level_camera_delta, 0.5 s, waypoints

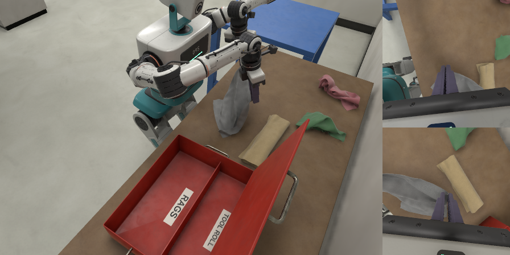R 260 721 767, 26 97 1, 20 -5 -98, 10. L 244 722 1000, 25 97 0, 78 -20 -59, 2. Base. Camera 904, 0 76 65, 100 -1 0

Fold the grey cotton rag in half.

R455444460499526484496 L512443461499526482498 B500500500
